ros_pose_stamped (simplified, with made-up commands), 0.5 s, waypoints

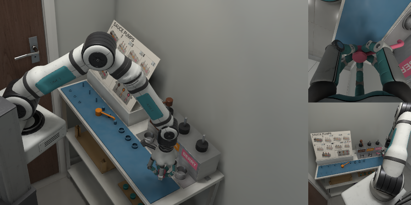R 362 -438 100, 0 0 -100, 67 -74 0, 27, tips 0 -21 145, 20 -7 145, 13 17 145, -12 18 145, -20 -7 145. Base. Camera -564 -906 1330, 66 39 -64, 57 -82 9
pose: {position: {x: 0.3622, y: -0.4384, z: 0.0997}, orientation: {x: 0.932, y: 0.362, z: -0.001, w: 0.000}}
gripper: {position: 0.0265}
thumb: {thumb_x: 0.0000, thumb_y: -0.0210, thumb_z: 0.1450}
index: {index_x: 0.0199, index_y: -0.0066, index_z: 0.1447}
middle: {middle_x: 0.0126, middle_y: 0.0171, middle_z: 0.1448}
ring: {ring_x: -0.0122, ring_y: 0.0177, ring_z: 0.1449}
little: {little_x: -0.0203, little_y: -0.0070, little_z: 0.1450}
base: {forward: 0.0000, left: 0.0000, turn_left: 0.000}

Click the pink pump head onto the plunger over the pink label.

pose: {position: {x: 0.4054, y: -0.4541, z: 0.1460}, orientation: {x: 0.793, y: 0.610, z: -0.002, w: -0.001}}
gripper: {position: 0.0121}
thumb: {thumb_x: 0.0000, thumb_y: 0.0073, thumb_z: 0.1254}
index: {index_x: -0.0178, index_y: 0.0055, index_z: 0.1129}
middle: {middle_x: -0.0113, middle_y: -0.0156, middle_z: 0.1130}
ring: {ring_x: 0.0115, ring_y: -0.0161, ring_z: 0.1120}
little: {little_x: 0.0183, little_y: 0.0062, little_z: 0.1123}
base: {forward: 0.0000, left: 0.0002, turn_left: 0.000}
